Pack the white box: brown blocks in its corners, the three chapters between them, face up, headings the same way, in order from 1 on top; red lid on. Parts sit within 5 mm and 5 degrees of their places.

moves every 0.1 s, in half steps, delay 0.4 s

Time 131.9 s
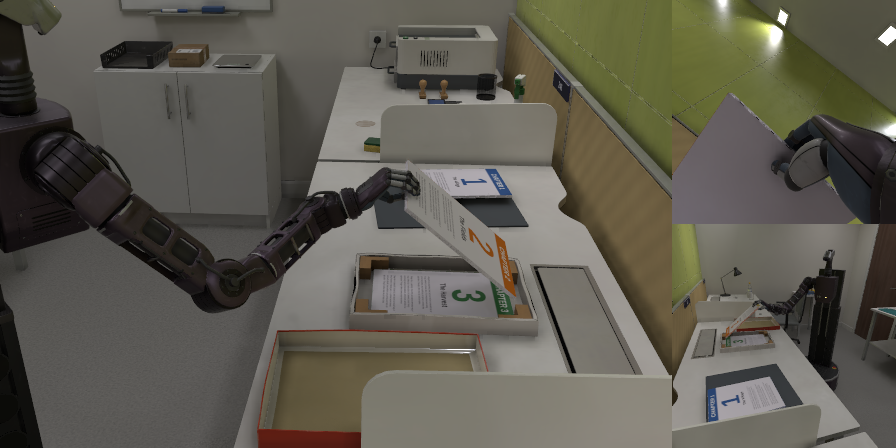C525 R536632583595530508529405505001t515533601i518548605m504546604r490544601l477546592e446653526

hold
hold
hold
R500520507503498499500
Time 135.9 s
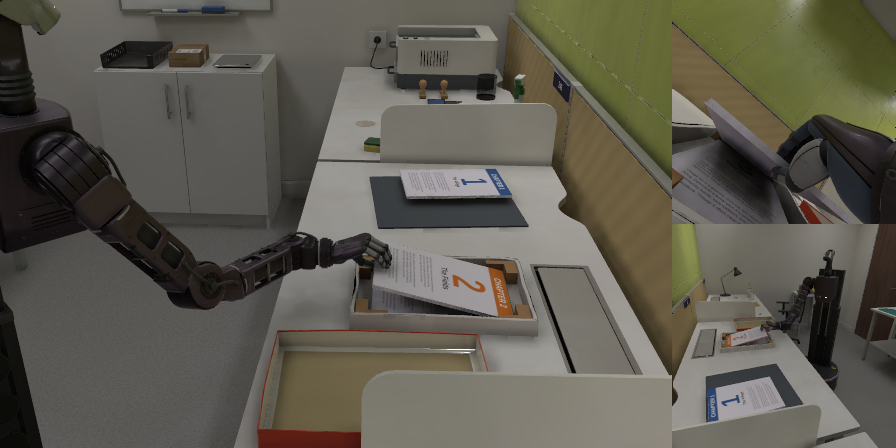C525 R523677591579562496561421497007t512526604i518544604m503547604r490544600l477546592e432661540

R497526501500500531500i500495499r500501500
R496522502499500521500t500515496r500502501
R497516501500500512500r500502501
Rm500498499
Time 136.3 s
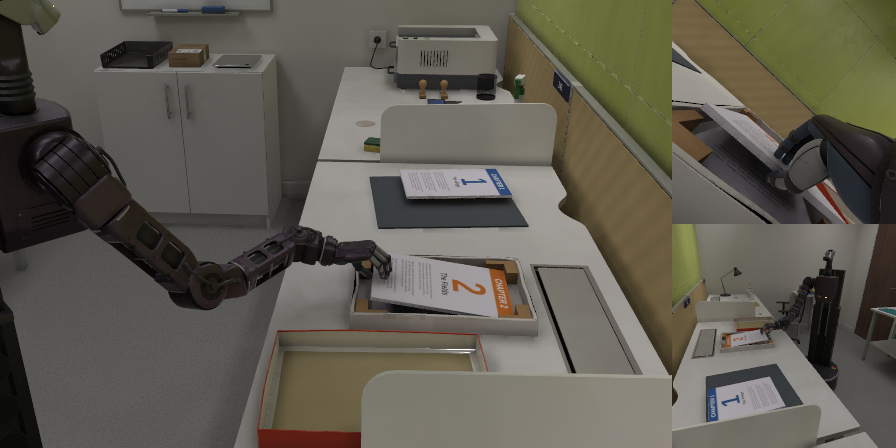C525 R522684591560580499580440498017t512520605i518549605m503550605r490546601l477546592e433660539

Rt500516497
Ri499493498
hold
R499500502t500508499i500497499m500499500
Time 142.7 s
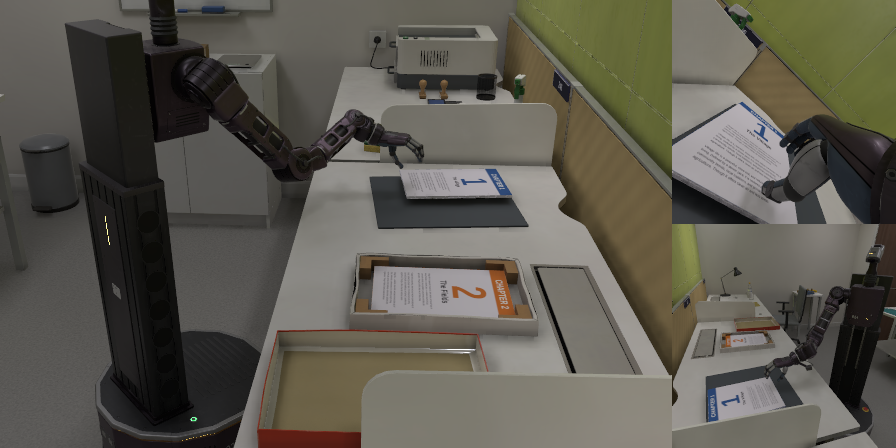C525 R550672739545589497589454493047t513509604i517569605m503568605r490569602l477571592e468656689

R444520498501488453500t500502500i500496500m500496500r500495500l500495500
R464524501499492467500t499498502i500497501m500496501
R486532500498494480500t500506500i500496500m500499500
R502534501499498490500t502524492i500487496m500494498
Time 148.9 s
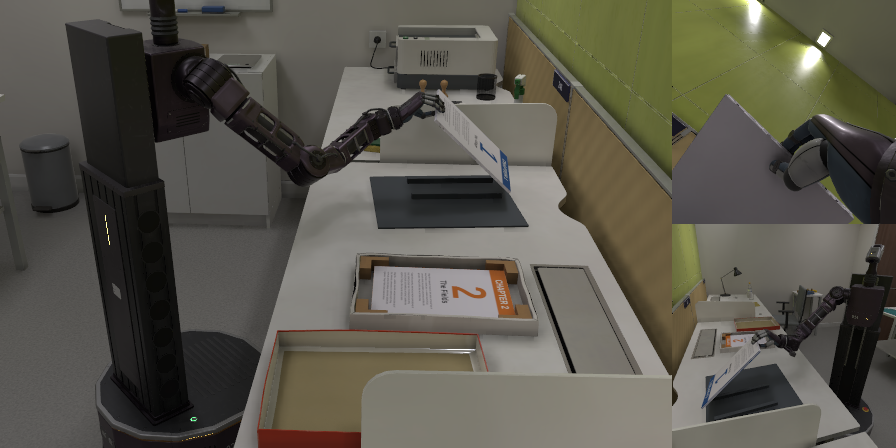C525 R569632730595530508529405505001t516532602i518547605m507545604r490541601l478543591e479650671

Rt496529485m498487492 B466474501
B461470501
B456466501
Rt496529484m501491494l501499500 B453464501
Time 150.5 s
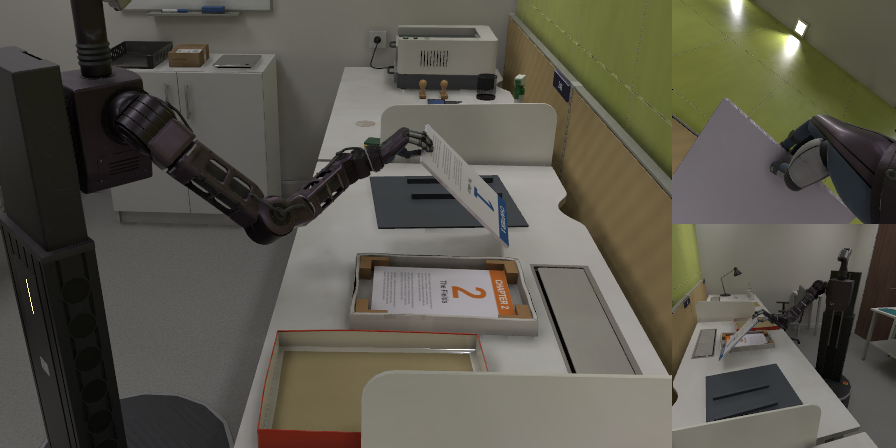C525 R550632646595530509529405505001t515532602i518547605m502544604r490541601l477543591e461650586

B455465501
B458468501
B463472501
Rl502499499 B467475501
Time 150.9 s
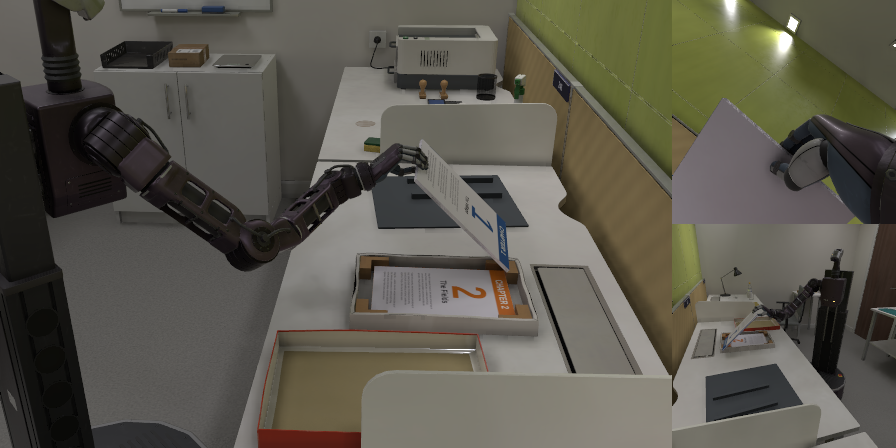C525 R544632618595530510529405505002t515531602i518547605m506544604r490542601l478543591e455650558

B473479501
B478483500
B485488500
Rl501500500 B491493500
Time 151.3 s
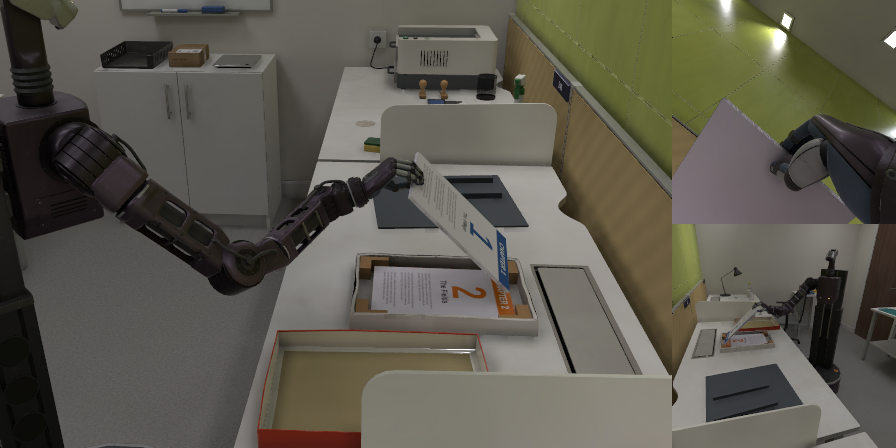C525 R539632596595530510529405506002t515531602i518547605m505544604r490542601l478543591e451650536

hold
hold
R497498501500498496500
R498508496503490492500
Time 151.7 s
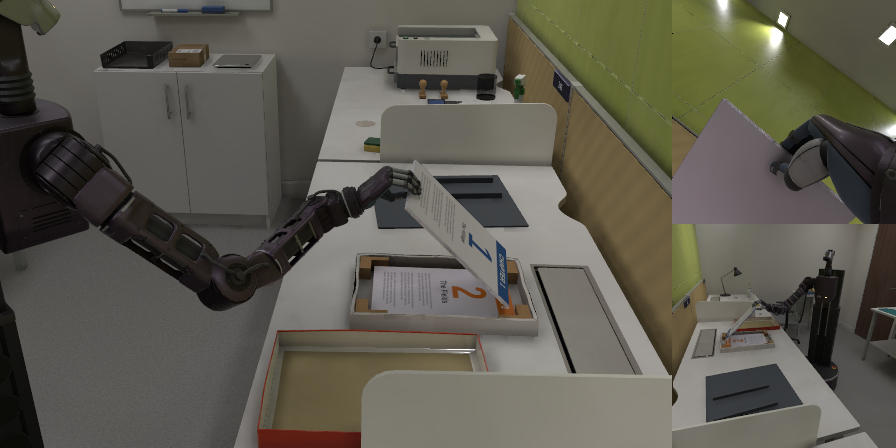C525 R537632584595530510529404505002t515531602i518547605m505544604r490541601l479543591e448650525

R497522493505484489500
R494538494505486492500
R496544500501492494500
R496536507495498497500l499499499
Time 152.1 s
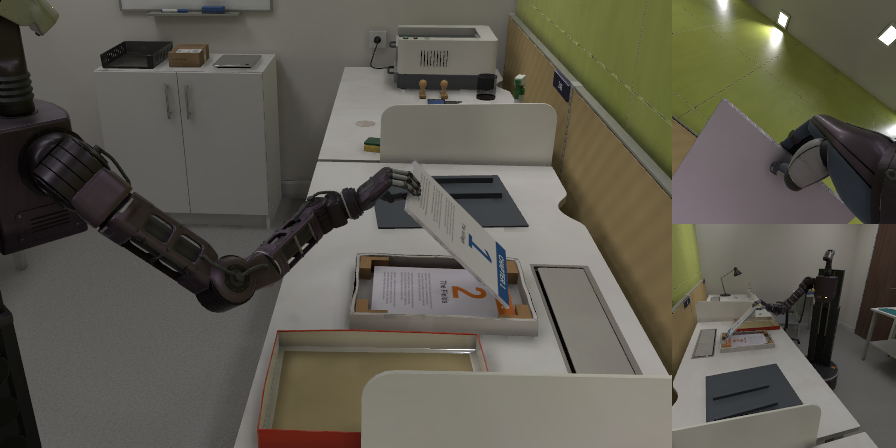C525 R537632584595529511529404506002t515531602i518547605m505544604r490541601l479544591e448650523

R497524512489500498500
R495520523485502498500
R489524529483502501500
R470544526492508509500
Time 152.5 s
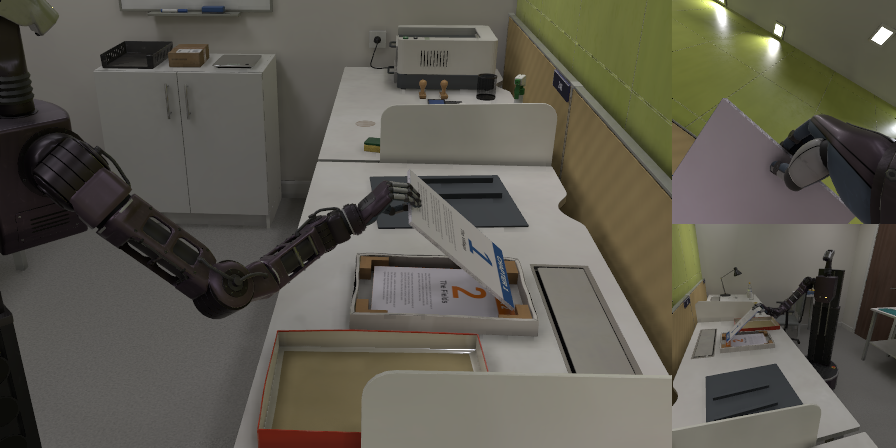C525 R537639583595525519525403505002t515531602i518547605m505544604r490542601l479544591e447651520

R451568514502512515500m500489492l499502501
R441584508509516520500
R445588506511518521500m501490494r500496498
R455582505509516520500t498531482m503493496
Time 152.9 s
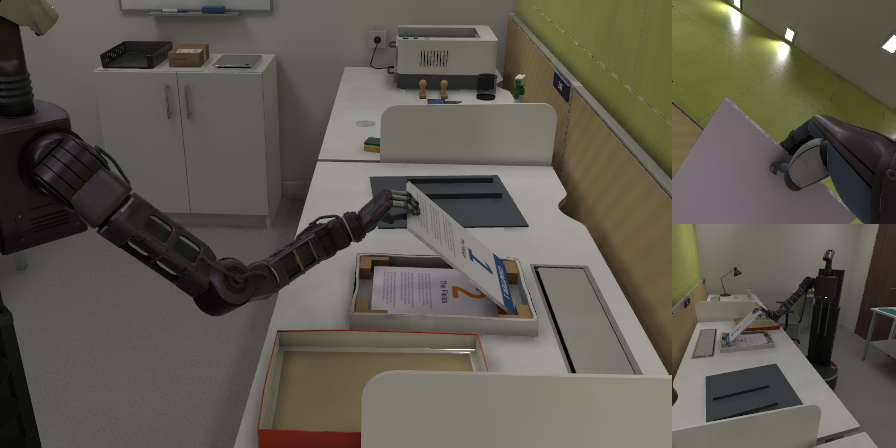C525 R536645587595528516525404514001t515532602i518547605m505544604r490541601l478543590e447652523

R467568503507514516500t499533481i498480488r501496498
R480540502504508509500
Ri498482490m500492495r501495498
R496500500499500502500i498483490m499491494r500496498
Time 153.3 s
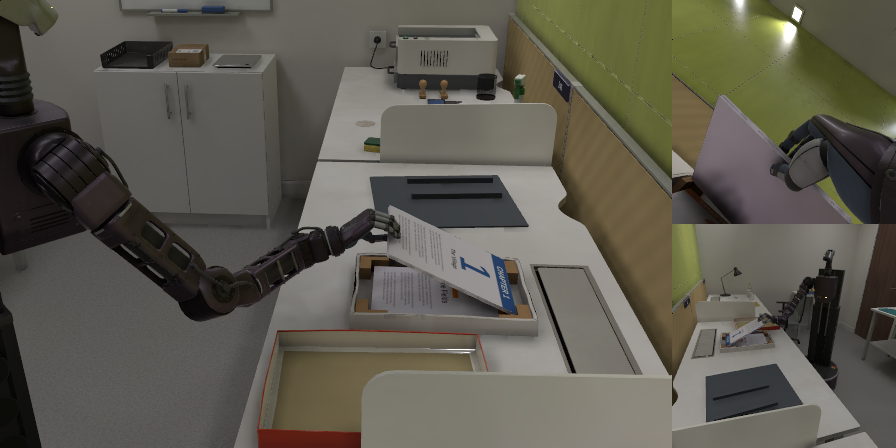C525 R527660589592539508538408508001t513529603i518544604m501543603r490541601l477545591e439658528

hold
R497496501501500503500
Rm500492495r501495497
R497498501499500502500
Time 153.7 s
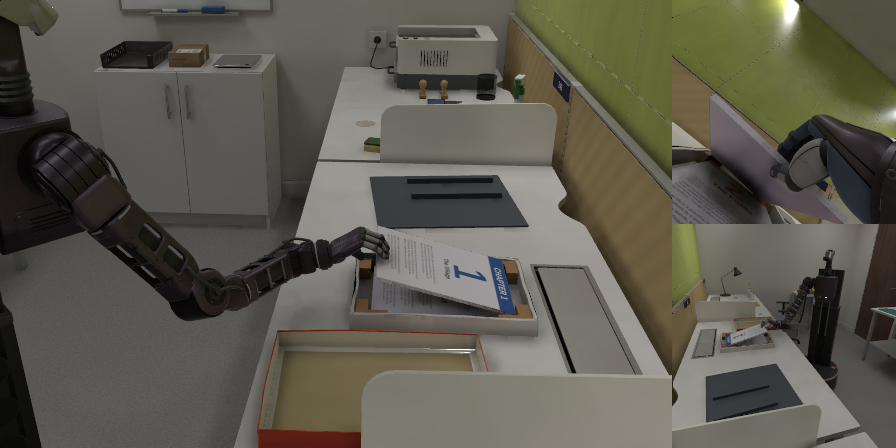C525 R523670590589545504545411502002t513528604i518543603m504543603r490541601l477545591e435661532

R497498501
R497498501499500502500
hold
hold
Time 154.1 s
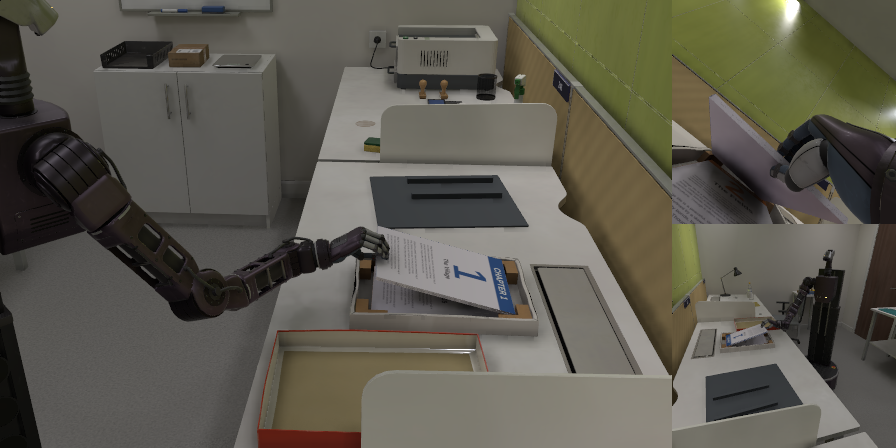C525 R523670590589546504546411502002t513528604i518543603m504543602r490541601l477545591e434661532

R497498501499502502500
R497498501499506502500t500535480i498484491
hold
R497498501500506500500
hold
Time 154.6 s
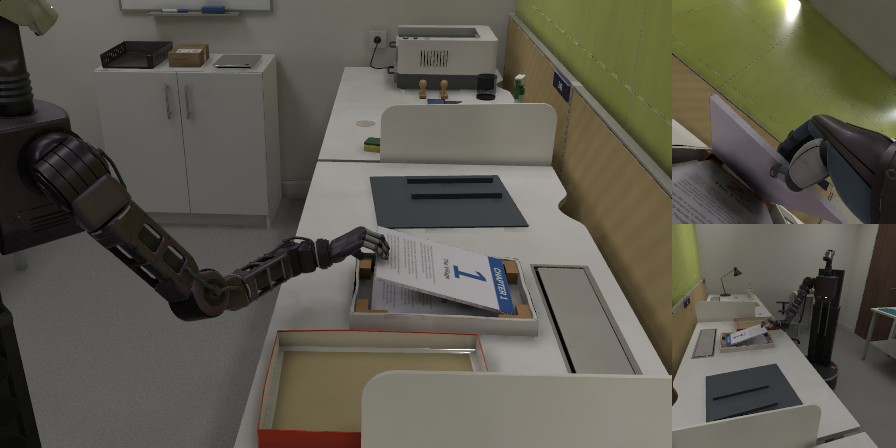C525 R523670590588547504547412502002t513528604i518543603m505543602r490541601l477545591e434661532

hold
R497496501499502502500
hold
hold
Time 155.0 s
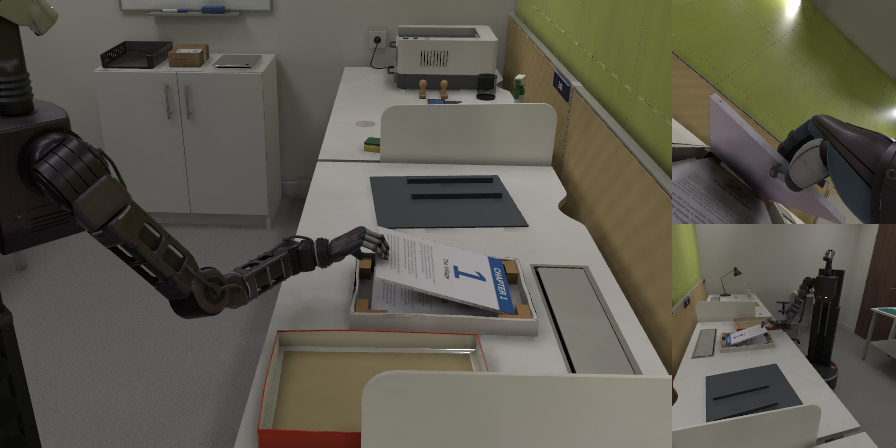C525 R522670590588547501547412501002t512528604i518543603m505543603r490541601l477545591e434661533

hold
hold
hold
R497498498
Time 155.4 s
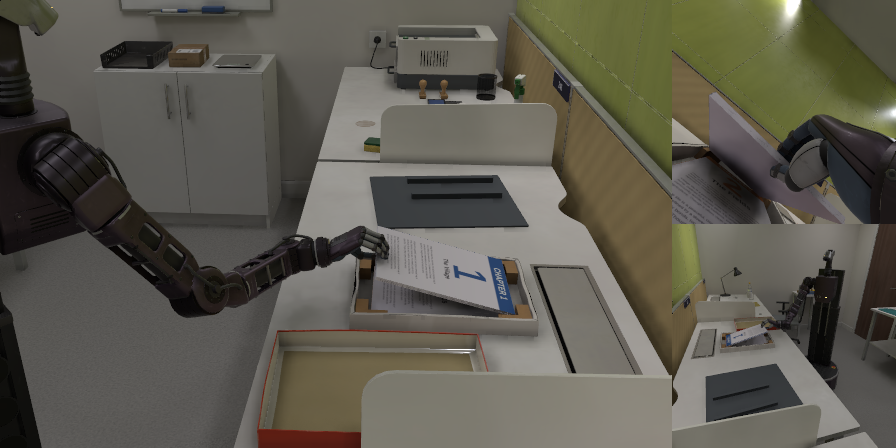C525 R522670590588547500547412500002t512528604i518543603m505543603r490541601l477545591e434661534

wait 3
R509466496500494493500t501535479i498485492r501494497
R521434492498488487500
R531416488497484482500
R535418486497484482500
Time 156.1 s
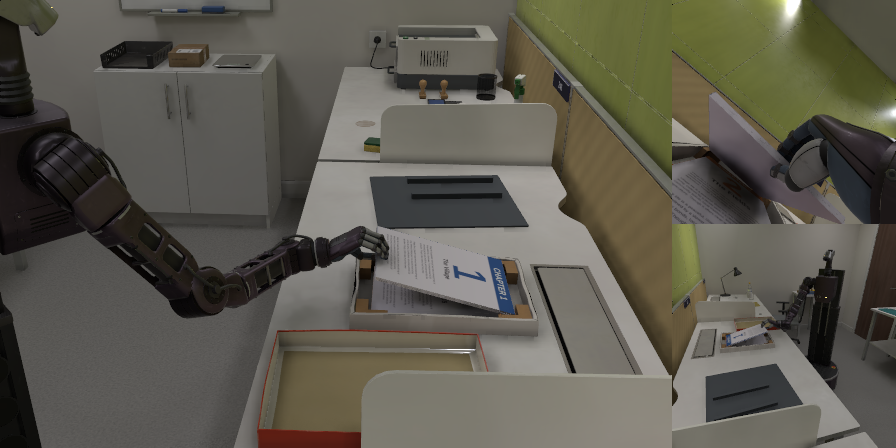C525 R522670589588547500547412500002t512528604i518543603m505543603r490541601l477545591e434661534

R537422485497484482500
R538426484497484482500t501533481i498482490m499491495r502493497
R531442484498488485500
R522460488500492488500t500531482i498479488m501491495r501493496
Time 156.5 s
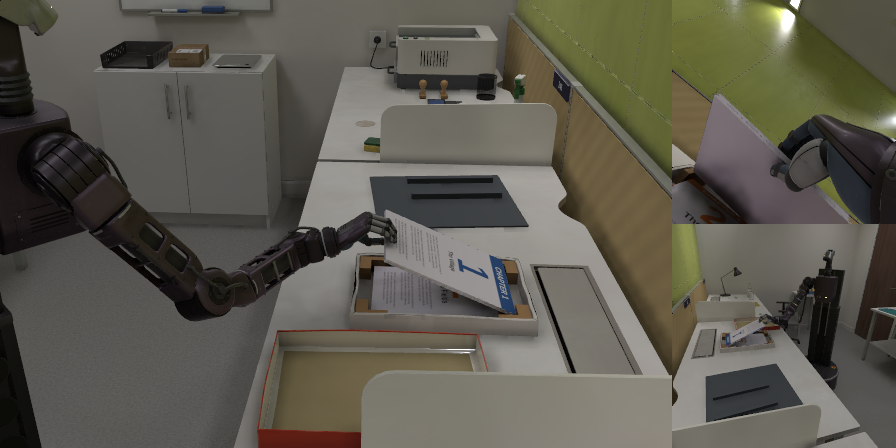C525 R527658588592539507539408505002t513529603i518544604m505543603r490541601l477545591e438659529

R512472491500494493500m503494497r500494497
R508480495500496493500t500531483i499478487m502492496
R502488497m500489494r501493496
Rt500530484r501492495
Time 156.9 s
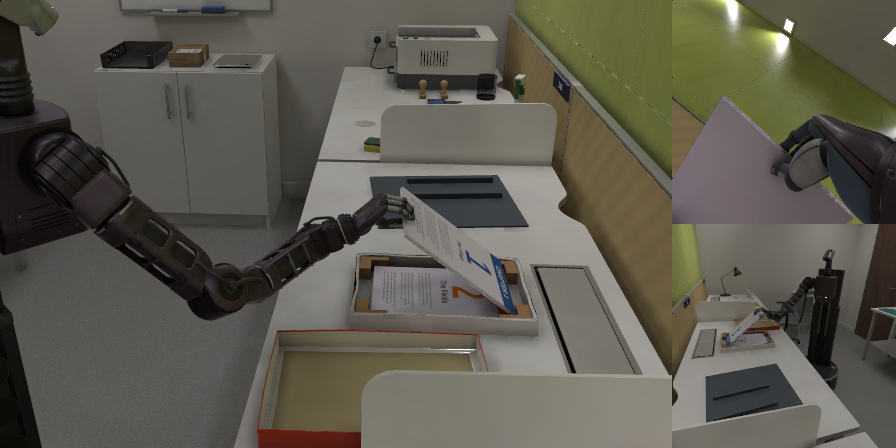C525 R535645585594530515528405510002t513531602i517546605m501544603r491542602l477545591e444654523

hold
R496496500
hold
R496496500502500497500
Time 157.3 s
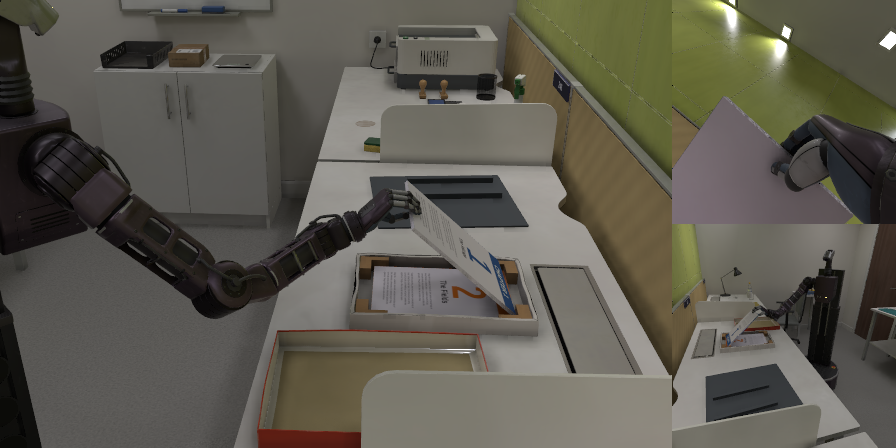C525 R537642585595527517525404511002t514531602i517547605m504544604r490542601l477545591e447652522

R496494500
R497488498
R496480495504504498500
R494484491507506497500
R492490490508508495500t499530483i499477486r502491495e500500500
R494494491505506496500
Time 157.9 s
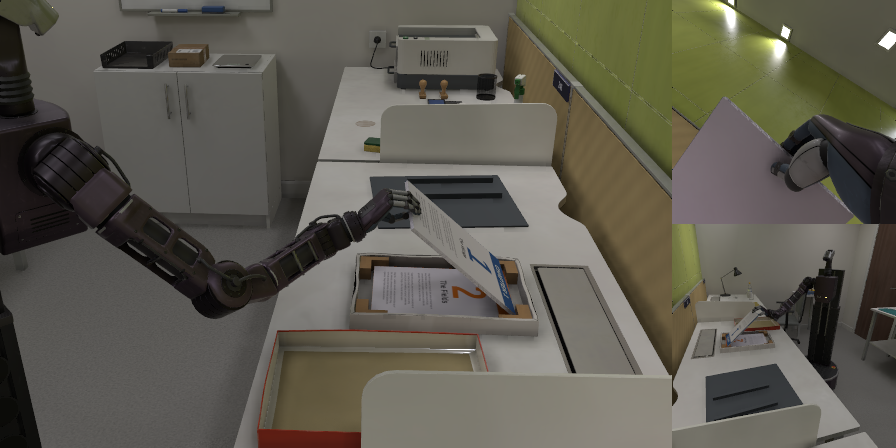C525 R537642584595527518525404510002t514531602i517547605m504544604r489542601l477545591e447652522

R496494495504504498500
R497494498t498530484r501492496
hold
R496494500500500496500
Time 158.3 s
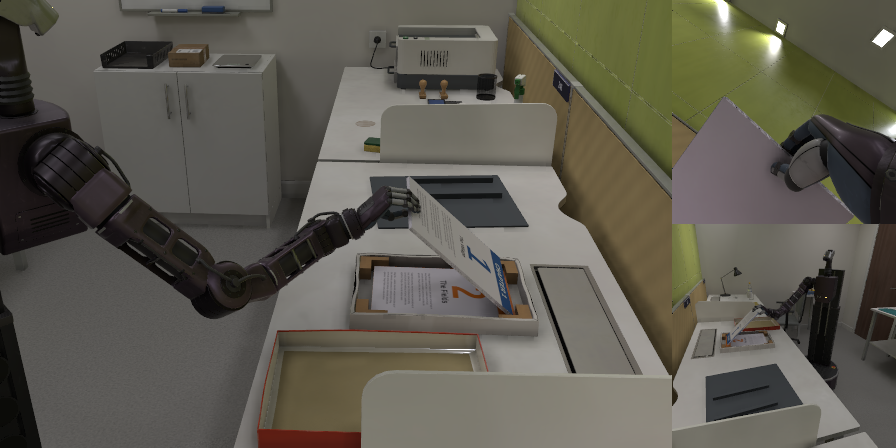C525 R536640583596526515525403505002t514531602i517547605m504544604r490542601l477545591e446652522

Rm500489493r502491495
hold
Rm499488492
Ri498478487m497485489
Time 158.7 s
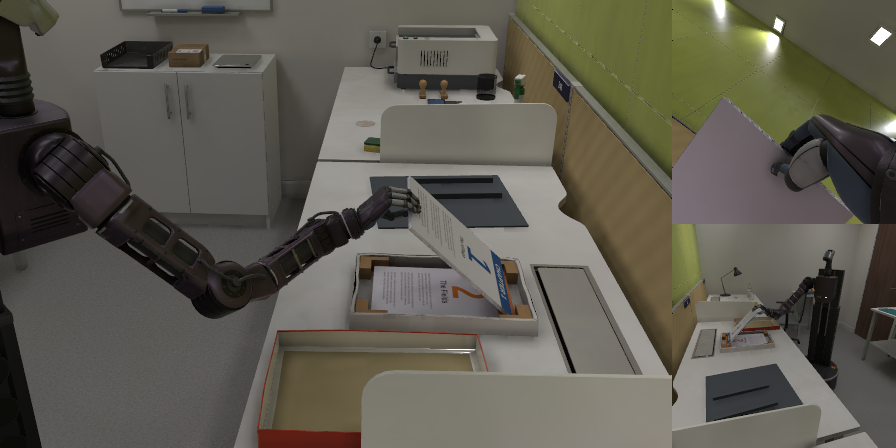C525 R537640582596526514526403504002t514531602i517547605m504544604r489542601l477545591e446652522

Rm498486490
Rm500489493
hold
Rm501491494
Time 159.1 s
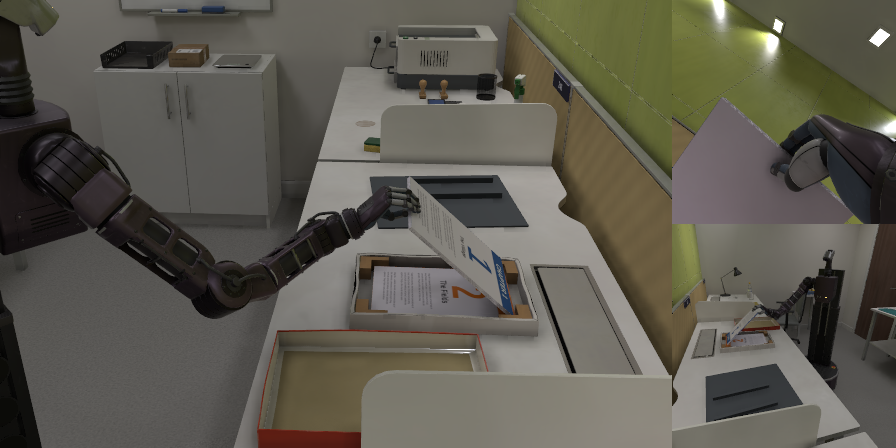C525 R537640582596525514525403504002t513530603i518547605m505544604r489542601l477545591e446652522

R496494500
hold
Rm502492495r502491495
R495502504498500496500
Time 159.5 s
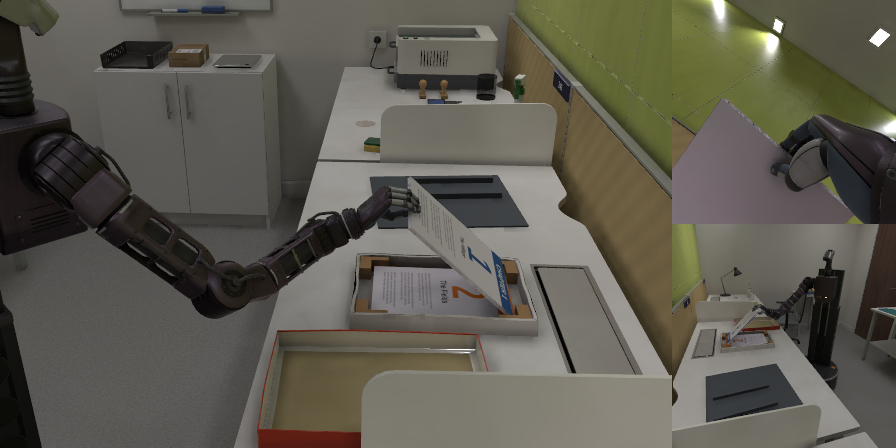C525 R537640582596525514525403504002t513530603i518547605m502544604r489542601l477545591e446652522

R496512514492500495500
R495518523487500494500m501489494
R496518528485500498500
R482528524491506504500i498477487m501490494r501491495l500499500
R460552520499514513500m503493496
R443576512507522519500
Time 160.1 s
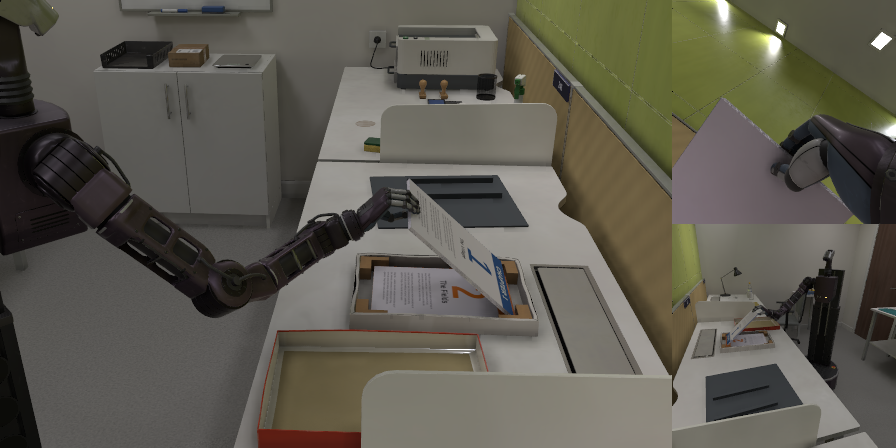C525 R536642584596525513524403507002t513530603i518547605m504544604r490542602l477546591e446652523

R440586510510524522500
R448586508511524521500t500532483i498480488m501491494r503492495l500499500
R461578506509522520500
R474554505508516514500t502534481i498484491m501493496r503491495
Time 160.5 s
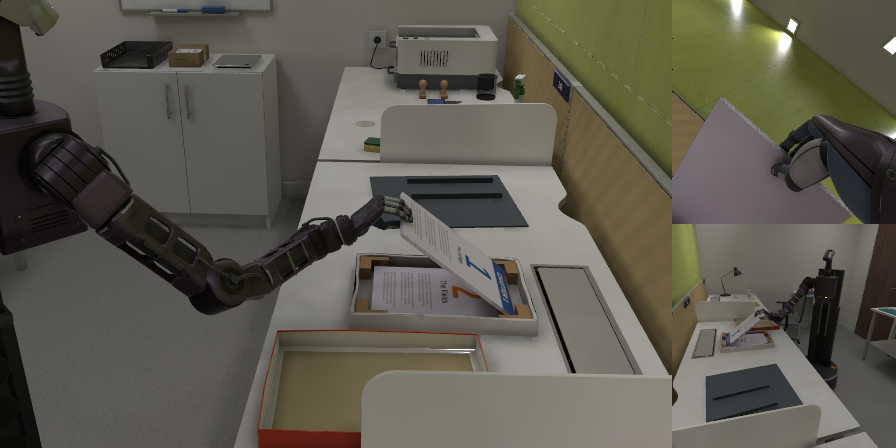C525 R532651588595531506530405510002t512530603i518545604m502544604r488542602l477545591e444654527

R486526503t502535480m502495498
Rt502536480i498487493r501493496l500499500
Rm501493496r500494497
R498496499499500502500
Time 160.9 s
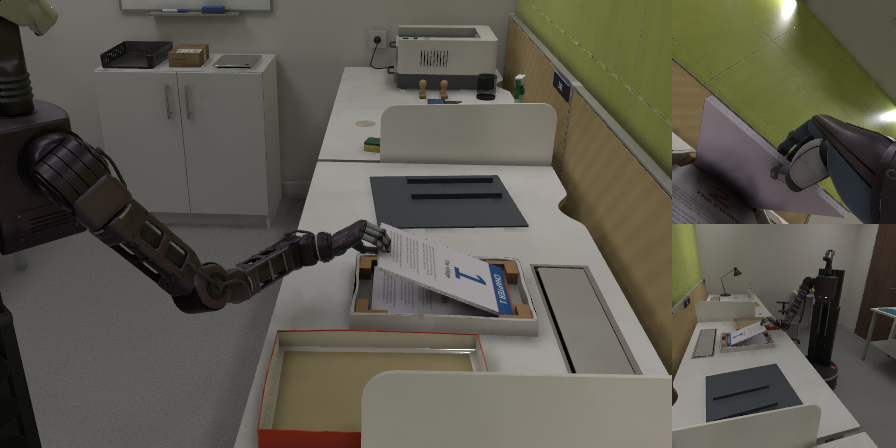C525 R523667589590544495544410498002t511527604i518542602m502542602r490541601l477544591e435660536

Rt503536480m500492495r501492496
hold
R497500501500500504500t502533483i498488494r501493496
R497512501501498517500t500526488i499492496m499495497r500494497
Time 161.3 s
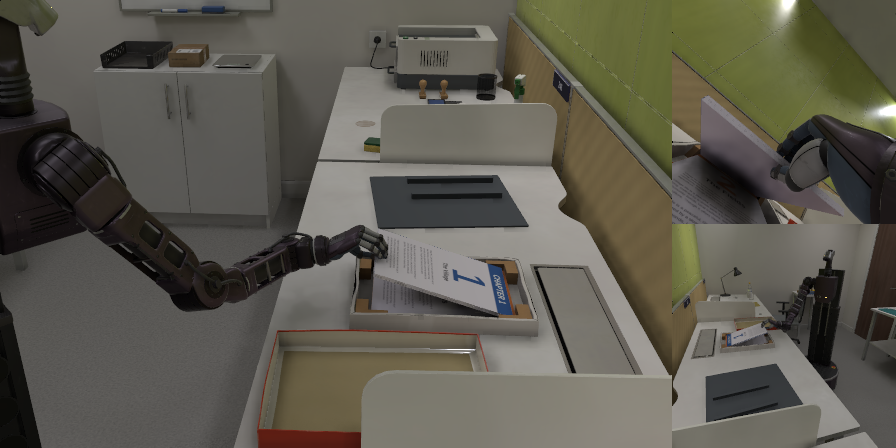C525 R522669589589546494545411496002t511527604i518542603m505543603r490542601l477543591e434660538

R496526500503496530500t499519493i499496499m499497499r500496498l500501500
R494534501503496537500t499515495i499499500m500499500r500497498
R494536501502496539500t500513496i499500500m500501501r500498499
R494534501502496542500t500512496i499500500r500499499e502498497
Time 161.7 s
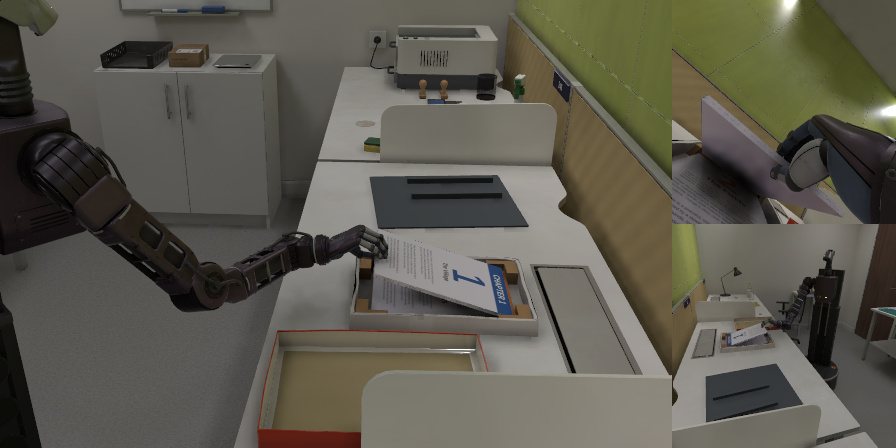C525 R522670589588548494548412497002t511527604i518542603m504542602r491542601l477543591e433660537

R494536501502498542500t501512497e514492492
R496532500502500542500t501513497i500499500r500499499e518488497
R497532501503500537500t501514497i500499500m500498500l500501500
R496528502502500527500t501515496r500499500
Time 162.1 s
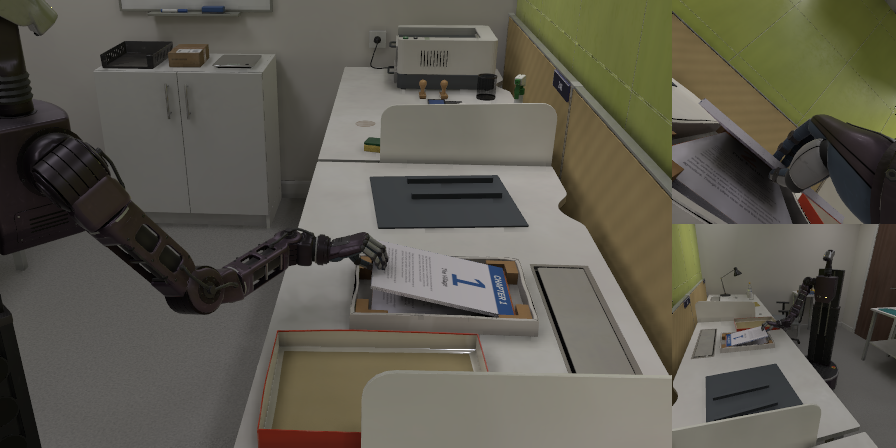C525 R521677590574567497567426498008t511524605i518544604m503545604r490543601l477544591e432661537

R496524502501500517500t501515496i500498499r500501501
R497514501501500510500t502515496i500499499
Rt502515497
R500500500500500500500i500498500m501498500l500501500
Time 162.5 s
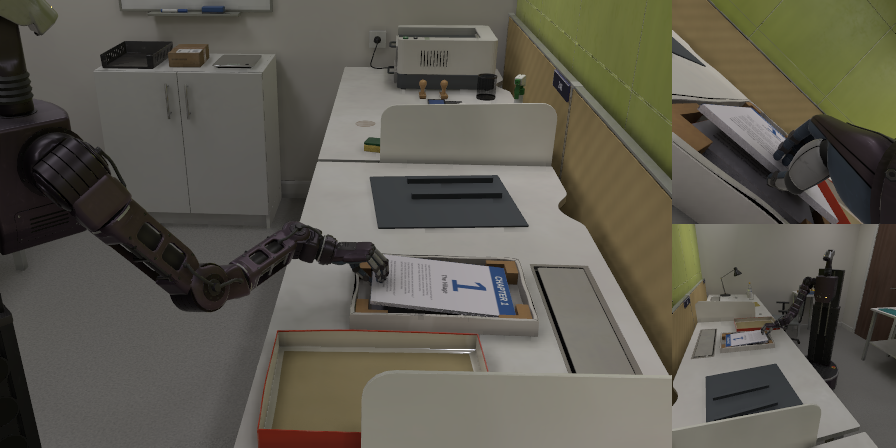C525 R520685590555584498584445497016t511519606i518547605m503549605r490543601l477544591e434660537

Rt501506499
Rm500499500
Rl500501501
hold
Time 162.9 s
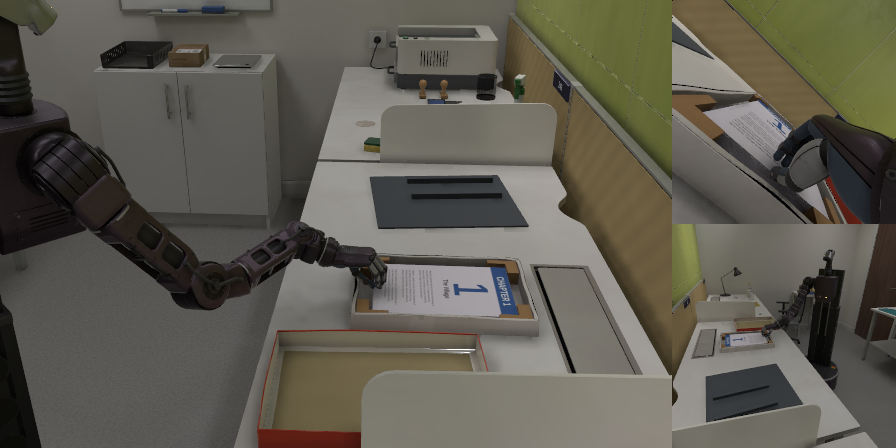C525 R519687590550587499587450497005t512528604i518546604m503545604r490544602l477545591e434659538

hold
Rl500499500
hold
hold
Rl500499500
hold
hold
Rl500499500
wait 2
Rl500499500
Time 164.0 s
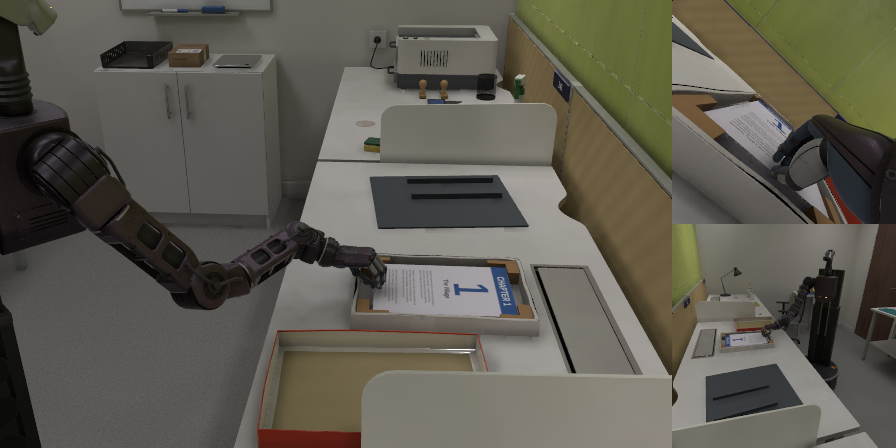C525 R519687590550587498587450497003t512528604i518543604m503544605r490544602l477544592e434659538

R501500498500500500500t501504499i500501500m500501500l500500499
R503500499501502503500t501497500i500508501m500508501r499508501l498508501
R504500500499506506500t501487501i500519502m500517501r500517501l498518502
R504502500499508506500t501482501i500522501m500519501r500519500l499521501
R502500501500506504500t501482501i500517500m500515500l501517499
R500490500501502503500t500489500m500509500r500510499
R496474500t500492500l502506499
R493448500
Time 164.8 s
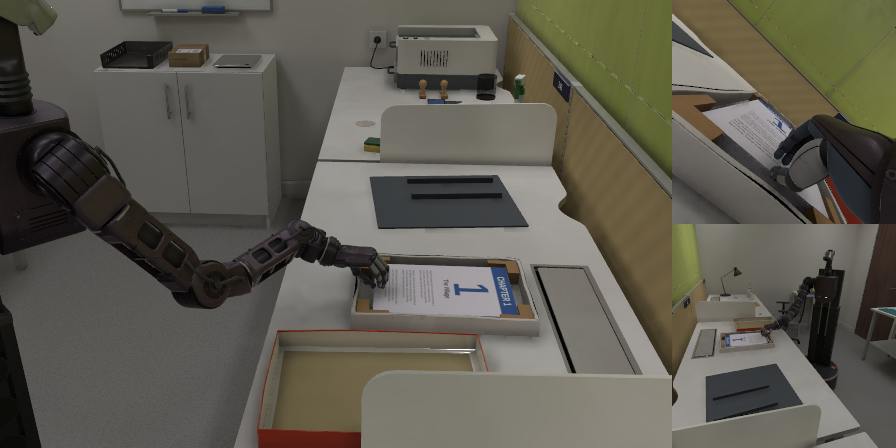C525 R520687590548588498588452496013t512526604i518552605m503552605r489552603l475552593e435659539

R494430501
R496440500t500501500
R496462500t500502500
R496484500
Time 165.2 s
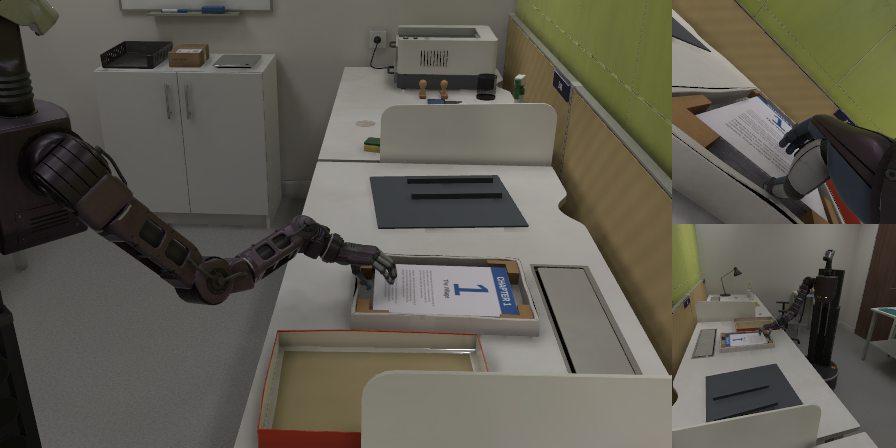C525 R520686590545589497589455493045t513510605i518569605m503568606r489568602l476569592e435658540

Rt500502500
hold
hold
hold
